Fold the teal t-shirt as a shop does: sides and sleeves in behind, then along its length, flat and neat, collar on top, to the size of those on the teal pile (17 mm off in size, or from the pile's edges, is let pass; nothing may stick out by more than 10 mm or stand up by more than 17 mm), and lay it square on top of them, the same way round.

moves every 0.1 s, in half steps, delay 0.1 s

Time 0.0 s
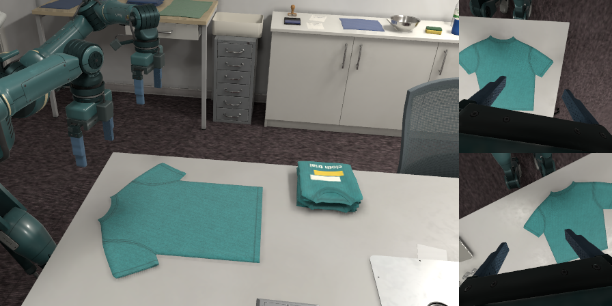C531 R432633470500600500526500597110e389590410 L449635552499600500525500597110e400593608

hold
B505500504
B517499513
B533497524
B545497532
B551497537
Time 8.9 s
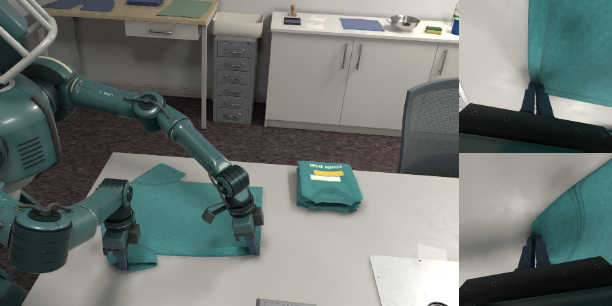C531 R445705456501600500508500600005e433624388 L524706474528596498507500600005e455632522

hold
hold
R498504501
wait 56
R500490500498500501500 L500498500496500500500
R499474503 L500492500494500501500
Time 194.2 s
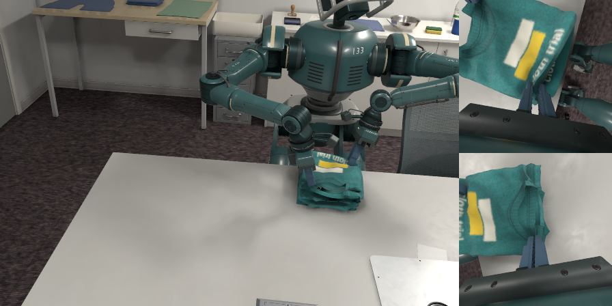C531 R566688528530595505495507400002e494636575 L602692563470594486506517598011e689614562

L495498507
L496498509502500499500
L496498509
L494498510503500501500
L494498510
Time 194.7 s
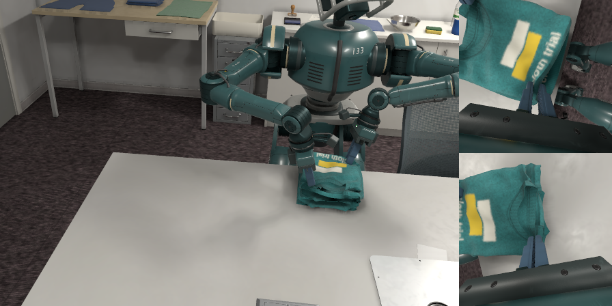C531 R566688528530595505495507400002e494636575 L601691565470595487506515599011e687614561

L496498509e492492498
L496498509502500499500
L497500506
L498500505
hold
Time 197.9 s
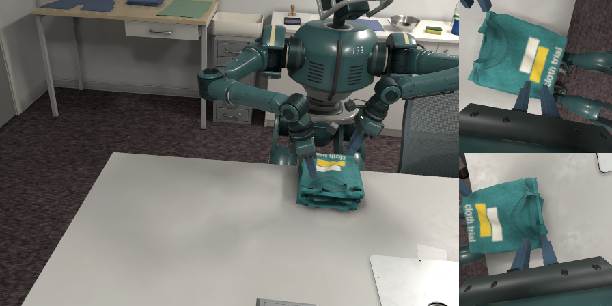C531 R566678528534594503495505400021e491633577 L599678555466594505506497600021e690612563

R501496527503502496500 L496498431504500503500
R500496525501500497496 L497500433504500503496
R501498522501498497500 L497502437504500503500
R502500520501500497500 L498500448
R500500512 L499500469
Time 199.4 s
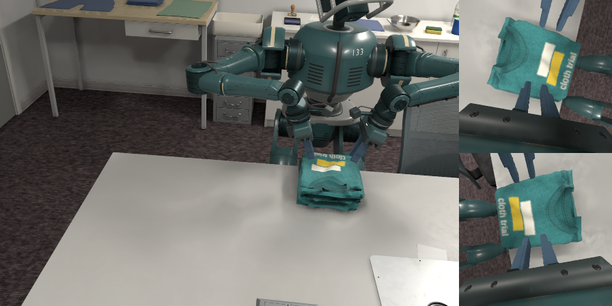C531 R568677554535594502495505400022e481632586 L599677551465593507506495600019e691612564

R506508579497500504500 L507506574497500495500e503478505
R504508569497500504500 L506508563497500495503
R502512556500500504500 L504510553498500497500
R501514543500498504505 L505514541498500497500
R502512529497498504500 L504514528498500497500
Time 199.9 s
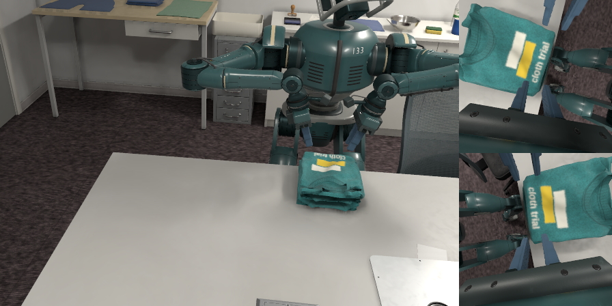C531 R569679572532595500494502400029e479632588 L601679569468595504506498600027e691609564

R502512520497500504500 L502514520498500497505
R500514512 L501512511498500497500
R498514505499500503500 L500512504
R499514503 L500516500499502498500
R501518502500500500503 L500518500
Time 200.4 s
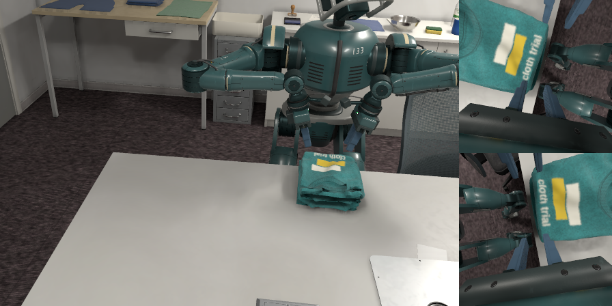C531 R569682576529596498494500400030e479633587 L601683573471596502506499600032e689609563

R502522499 L500522500
R499526498 L500526500
R499528498 L499528498
R500526500 L499528498
R500522500 L502524499
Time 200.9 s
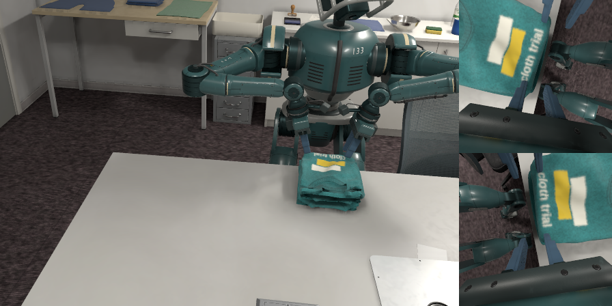C531 R569689576529596498494500400033e479637588 L601690573471596502506499600032e687613561

R501518497 L502518499
R500510496 L501510497
R500504496 L500504496e497496499
R499502494 L499502494
R501502493 L498500492
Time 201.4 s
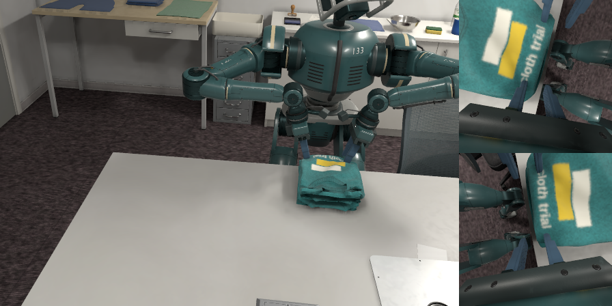C531 R569692575529596498494500400033e479638588 L601693572471596502506500600032e687614561

R500500491 L500502491
R499500489 L500502488
R499500489 L500500488
R500500488 L499500489
R500500488 L499500489
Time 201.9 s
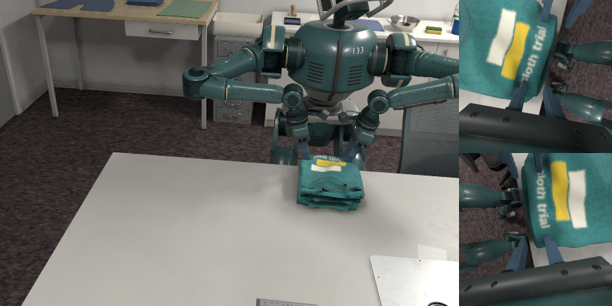C531 R569692573529596498494500400033e480638588 L601693570471596502506499600032e687614561

R499500489 L499502489
R499500489 L499502489
R499500489 L499500489
R500500491 L499500489
R500500491 L500500491
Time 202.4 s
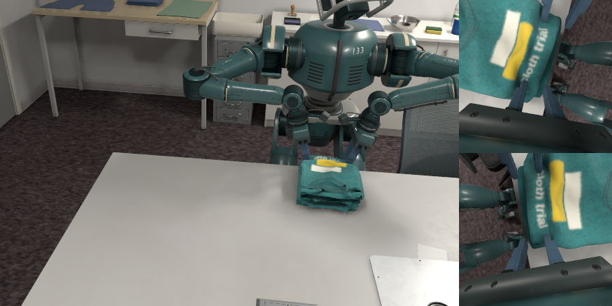C531 R569692570529596499494500400033e480638588 L600693567471596502506499600032e687615561

R501500493 L501500493
R500500496 L499502494
R500500496 L500502496
hold
L500500500
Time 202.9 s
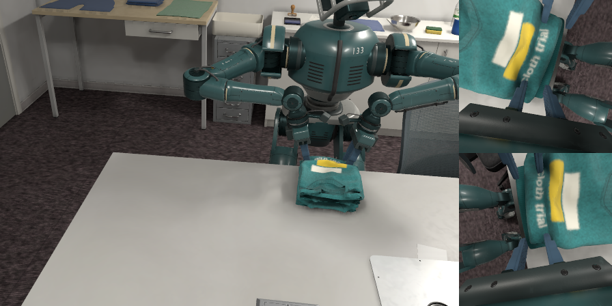C531 R569692568529596499494500400033e480638587 L600693565471596502506500600032e687615561

hold
hold
R501502497 L500502496
R499502494 L499502494
R500502491 L498500492
R499500489 L500500491
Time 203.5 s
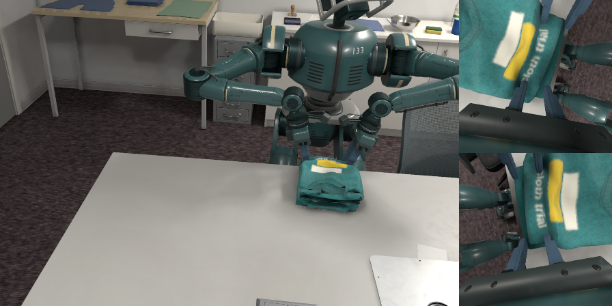C531 R569693567529596499494500400033e480638587 L600693564471596502506500600032e687615561

R499500489 L500502491
R500498491 L501500493
R501488493 L499488494498500501500
R501478493497500499500 L499476494
R500470491496500497500 L498470492499500503500
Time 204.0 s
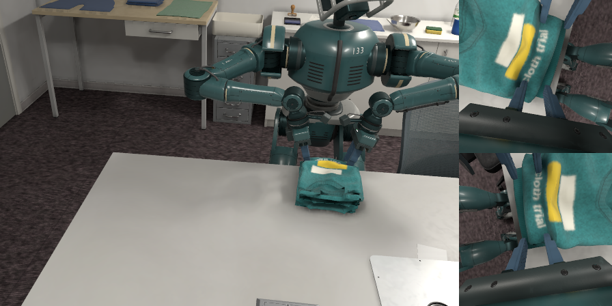C531 R568690565529596498494500400033e480637587 L600690562471596502506500600032e688614561

R499466487 L497468486
R500466475499500498500 L496466477499500503500e504482507
R498468467498500497500 L494466469497500504500e501480506
R498468460 L492468461497500504500
R498470451498500497500 L491470452
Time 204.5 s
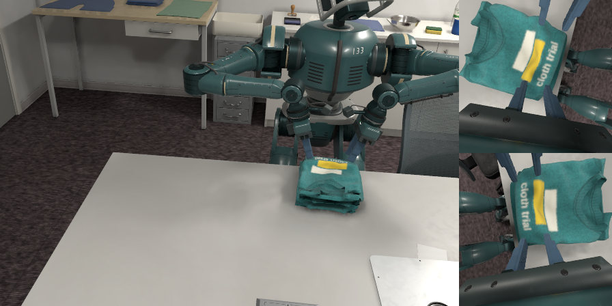C531 R568681558532595496494498400033e481633586 L599681555468595500506502600032e689610563

R498476444498498497500 L490476446499500503500
R497480437496500497500 L489478440497500504503
R496484436496500497500e515488485 L490484437497500504500
R497488437496500497500 L489488440497500504500
R496492440496500497500 L489494444497500504500
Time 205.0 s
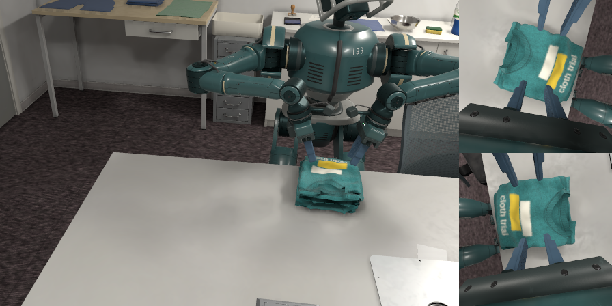C531 R567676541535594494495496400033e484631582 L596676539465594499506504600035e686611561

R497498446497500495503 L489498449497500504500
R498502455 L492502457497500504500e489502492
R498504464496500497500 L494504464497500504500
R499506473 L497506474497500504500
R498508480496502497500 L496508481
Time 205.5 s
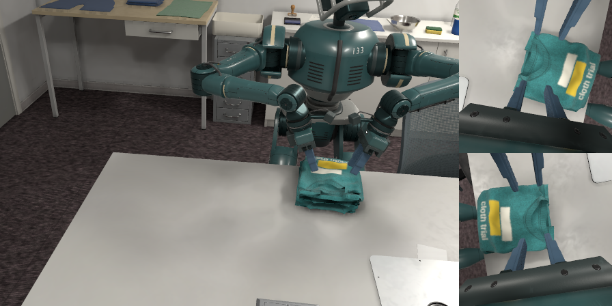C531 R566676530537593493495494400036e487632580 L594677528462592497506506600035e683613559

R500508488 L496508489
R500508496499500498500 L497508495499500503500
hold
R500502500
L500500500
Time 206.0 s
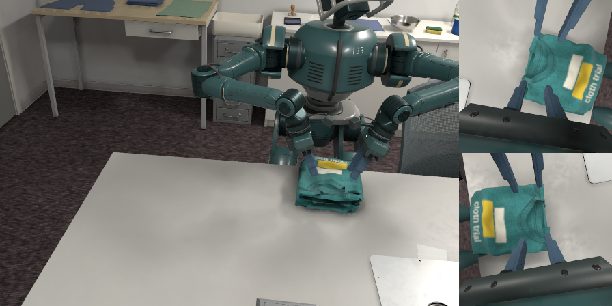C531 R566678528539592491494493400036e487633580 L593678526461592497506506600035e683615559

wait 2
R499508498 L500508500499500498500
R498516497 L501516497
R496522497499500503500 L499522498499498498500
R496524497500500504500 L499526498501498497500
R496528497 L498530497500500496500
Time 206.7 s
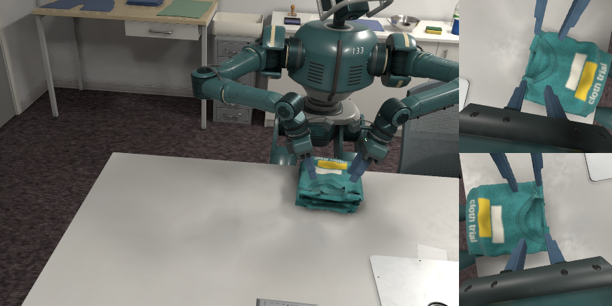C531 R566681528537592491494493400036e487635580 L593682526462592496506507600035e682616558

R495532496499500503497 L499530494
R495530496500500504500 L500528496499500498500
R495526496 L501526497500500496497
R496524497 L499524498
R496520497499502503494 L499520498499500498495
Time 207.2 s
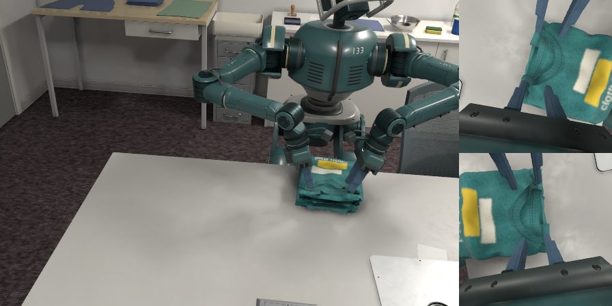C531 R564689527535593492495493400033e488638579 L593690525465594496506507600032e679619556

R497510499
R499502503500500500492 L501502502500500500492
R500500504 L500500504
R500500504502500499494 L500500504502500499493
R500500504503500501500 L500500504
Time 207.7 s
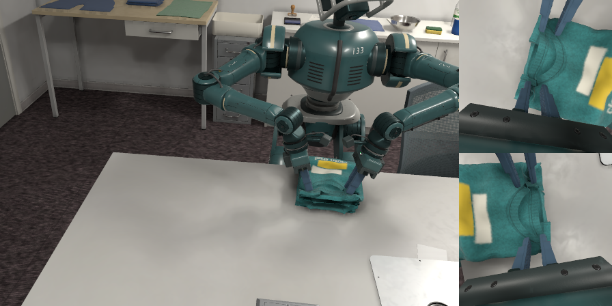C531 R564691527534594492494493400014e488638580 L593692525466594496506507600015e679620556

R500500504503500501496 L499500503503500501497
R502500503503500501500 L500502504504500500500
R501500502504500500495 L500502504504500500495
R499500503504500500500 L500500504504500500500
R500500504504500500500 L500500504504500500500
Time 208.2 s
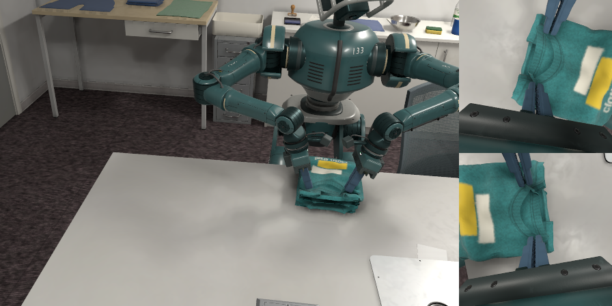C531 R564691528534594495494497400000e489638579 L593692526466594499506504600002e679620556

R499500503504500500500 L501500502504500500500
R500498500504500500500 L500498500504500500500
R500494500504500500500 L500494500504500500500
R500492500 L500492500504500500500
R500492496503500501500 L499492498
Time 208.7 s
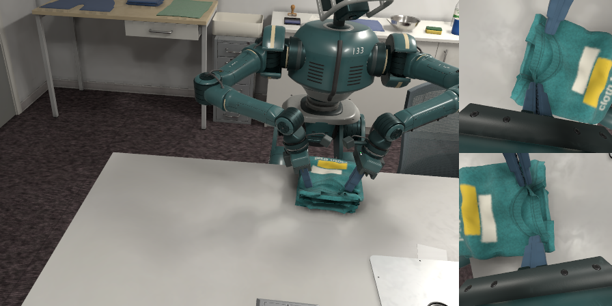C531 R564690529534594499494501400000e489638579 L593691527466594503506499600002e678620556

R499492494504500500500 L499492494504500500500
R499492489504500500500 L500492491504500500500
R499494487504500500500 L500494491504500500500
R499496487 L500496491
R500500488502500499500 L500498491502500499500
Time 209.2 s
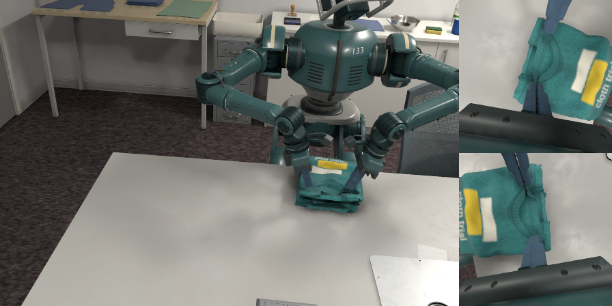C531 R564688526534594502494504400000e492637577 L593689525466594506506496600002e677621555

R501500493502500499500 L499500494502500499500
hold
hold
hold
R502500499498500501509
R503502498496500500516
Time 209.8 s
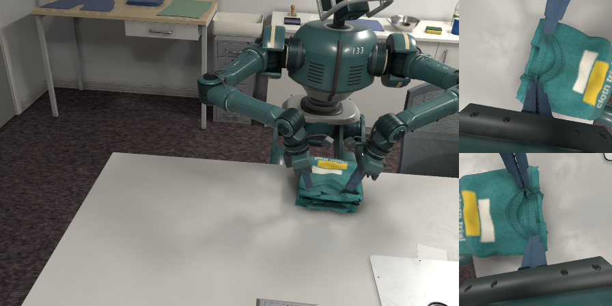C531 R564688525535594503494505400000e492637576 L593689524466594507506495600002e676621555

R505504497494500501500
R505504497492500502514
R508504498492500502500
R508504498492500502509
R505502497492500502500
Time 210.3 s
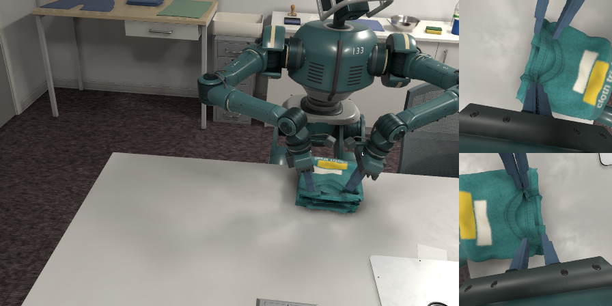C531 R566689524533594497494498400029e492637576 L593689524466594507506495600002e676621555

R503502498494500501500
R502504499
R500508500502500499500
R500510500504500500500
R500510500
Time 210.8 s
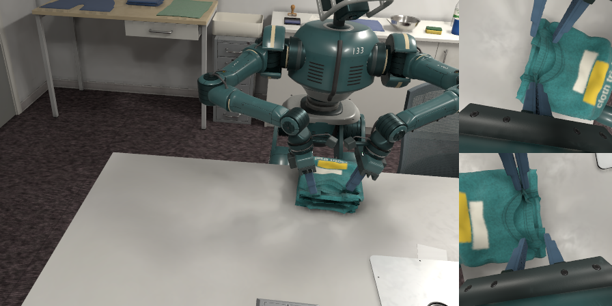C531 R566691524532594494494496400033e493638576 L593689524466594507506495600002e676621555

R500510500503500501500
R500508500503500501494
R501504502502500499500
R502502503502500499494
R500500504
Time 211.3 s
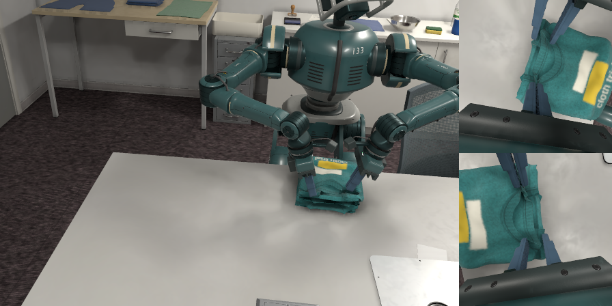C531 R566693524532595497494498400024e493639576 L593689524466594507506495600002e676621555

R500500504500500500495
hold
R499502503500500500495
R500502504
R501500506502500499496
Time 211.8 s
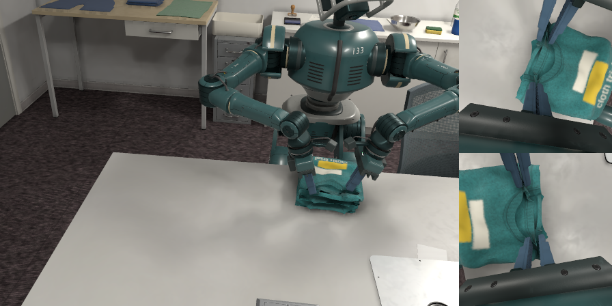C531 R566693525533595497494499400013e493639576 L593689524466594507506495600002e676621555

R501500506
R500502504501500502497
R500502504
R500500504
R498500505502500499500
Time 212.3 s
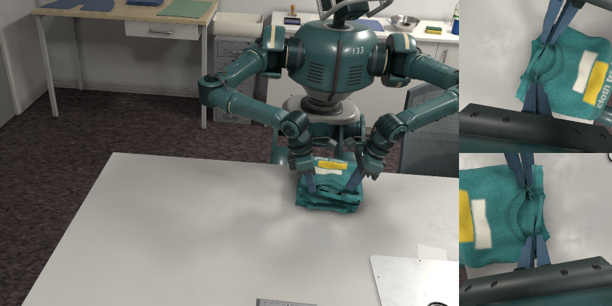C531 R567693526532595497494499400006e492639576 L593689524466594507506495600002e676621555

R500500504
hold
R501502502
hold
R500500500
R500496500
R499494498503500501500
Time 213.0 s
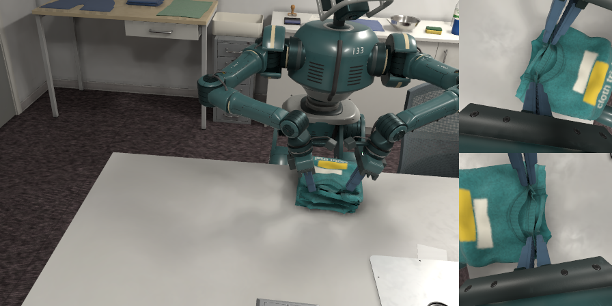C531 R567692527532595498494500400006e492639577 L593689524466594507506495600002e676621555

R500492496504500500500
R500490496
R501490497502500499500
R501492497503500501500
R499496498503500501500
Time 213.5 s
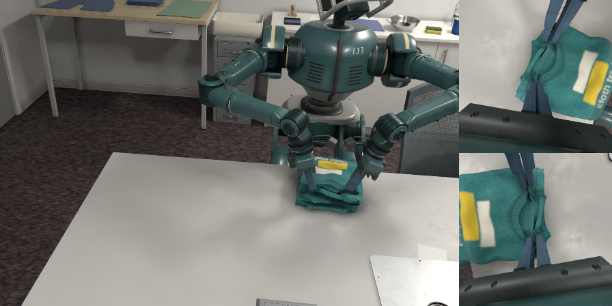C531 R567690526533594501494503400006e493638576 L593689524466594507506495600002e676621555

hold
R500500500
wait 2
R500502500
R500506500497500499500
R500508500
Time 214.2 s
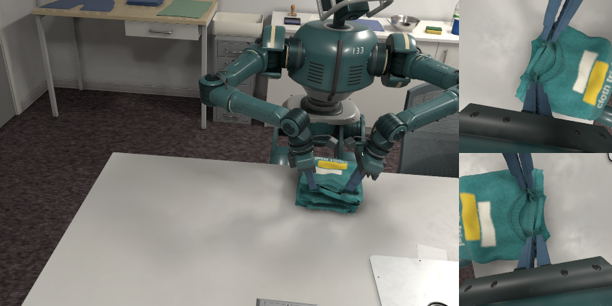C531 R567690526533594501494503400006e493638576 L593689524466594507506495600002e676621555

R500508500496500500500
R499508498
R499508498497500499506
R500504496497500499500
R500500496497500502509
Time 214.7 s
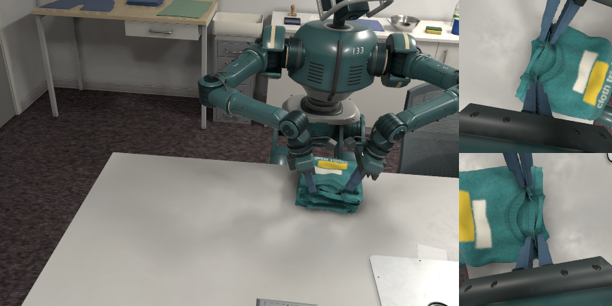C531 R566692526533594498494500400012e492639576 L593689524466594507506495600002e676621555

R499500494497500502500
R501500493496500500507
R501500493
R501498493497500499507
R501498493496500500500
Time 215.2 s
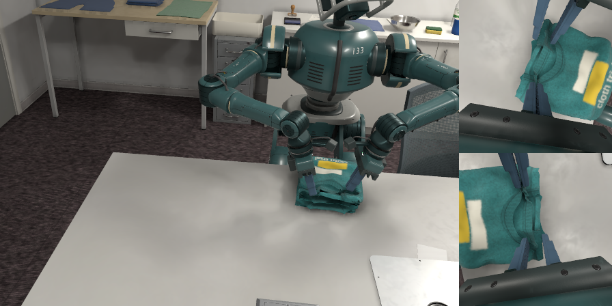C531 R566692524532594495494497400033e493639576 L593689524466594507506495600002e676621555

R501500493496500500507
R499500494496500500500
R499500494
hold
hold
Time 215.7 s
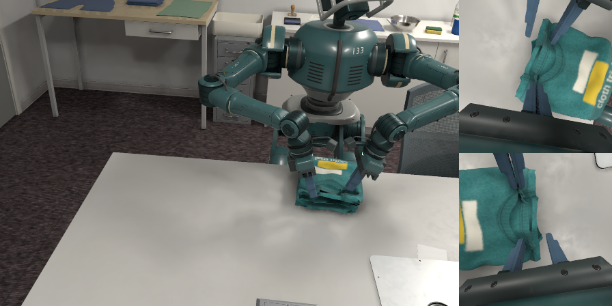C531 R566692522532594492494494400040e493639576 L593689524466594507506495600002e676621555

hold
R499496503488500500497
R499496503479500500492
R498498505482500501500
R498500508487500501493
R498500508489500501500
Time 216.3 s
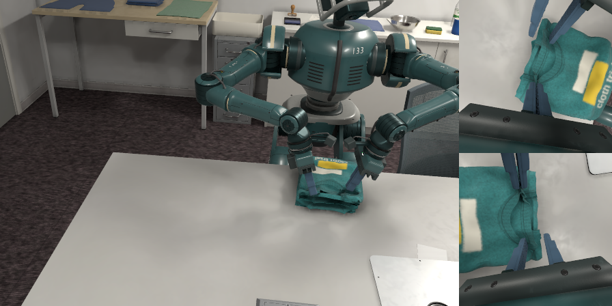C531 R566691523532593481494482402028e489638579 L593689524466594507506495600002e676621555

R498500508494500501495
R499502507
R498502505500500500493
R501502506
R501502506500500500495
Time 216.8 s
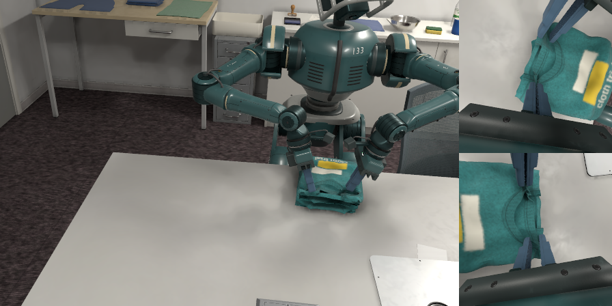C531 R566691525531592477494478403013e487638580 L593689524466594507506495600002e676621555

R501502506502500499500
R498502505504500500497
R498502505504500500500
R500502504504500500500
R500502504504500500500
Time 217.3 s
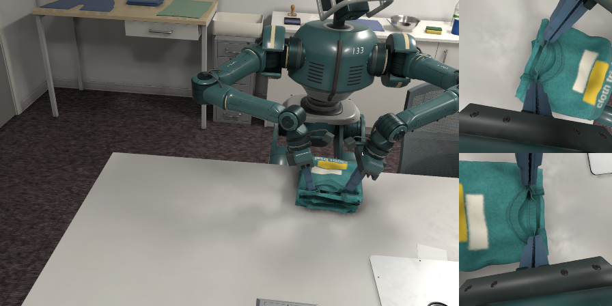C531 R566692527531593479494480402002e487639580 L593689524466594507506495600002e676621555

R501502502504500500500
hold
hold
hold
hold
R500498500507500501500e503492496
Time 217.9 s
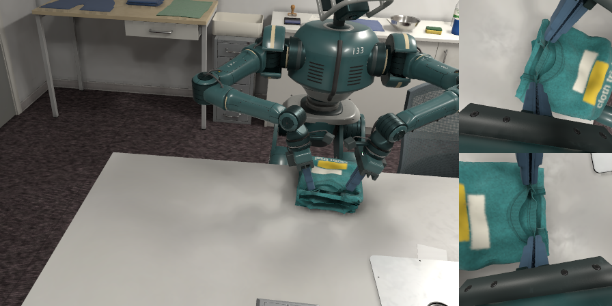C531 R566692527532593481494482402002e487639580 L593689524466594507506495600002e676621555

R499496498513500499500e510488490
R499492494515500498500
R499492494518500499500
R501492493516500500500
R500494496513500499500
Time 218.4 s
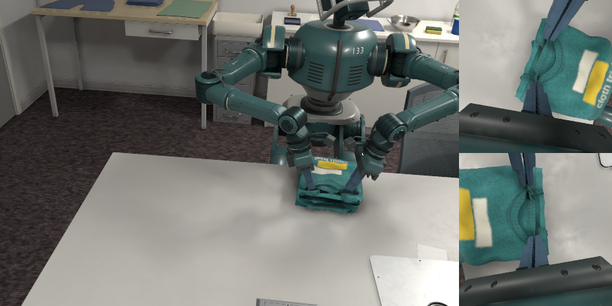C531 R566690526532594495494497400002e491637577 L593689524466594507506495600002e676621555

R499496498
hold
hold
hold
R501500497504500500500 L499500498503500501500
R500498496507500501500 L500500496504500500500
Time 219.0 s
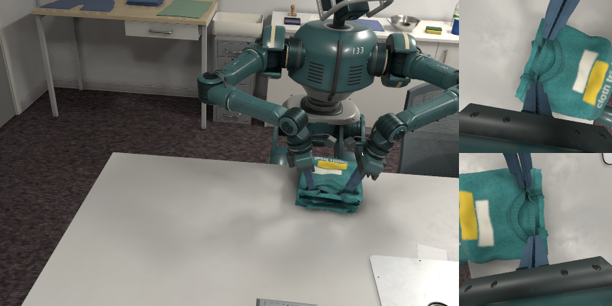C531 R566690525533594499494501400002e492637576 L593689524466594508506494600002e676621555

R501498493509500500500 L500500496507500501500
R501498493511500499500 L500500496509500500500
R501500493512500500500 L502500495511500499500
R500500491512500500500 L502500495511500499500
R500498491513500499500 L501500493511500499500
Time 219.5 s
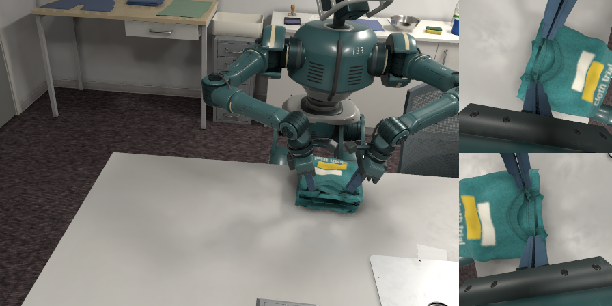C531 R566689524533594509494511401002e497637573 L593689522467593516506486599002e673623554

R500498491513500499500 L501500493511500499500
R500498491512500500500 L499500494510500501500
R501498493512500500500 L501500493507500501500
R502498495509500500500 L502500495506500499500
R502500495506500499500 L500500496506500499500
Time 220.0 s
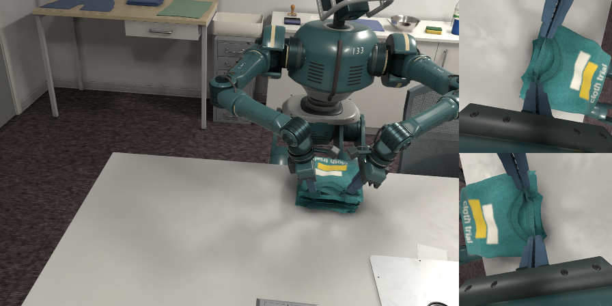C531 R566689522534592519495522403002e502637570 L593689520467592523506478597002e670625553

R500500496504500500500 L499500498504500500500
hold
hold
hold
hold
L501500497502500499500
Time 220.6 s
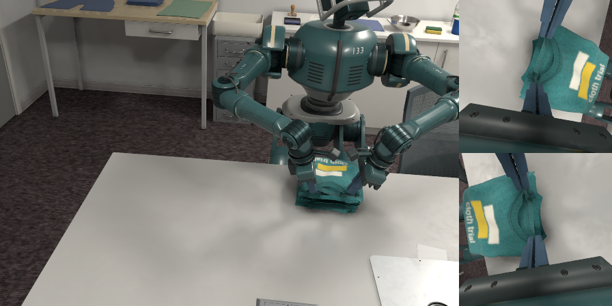C531 R566689521534592521495524403002e503637570 L593689520467591525506476597002e669625553

R499500498503500501500
R500498496504500500500 L500500496504500500500
R502498495506500499500 L499498494507500501500
R501498493506500499500 L499498494
R501498493505500502500 L500498496504500500490
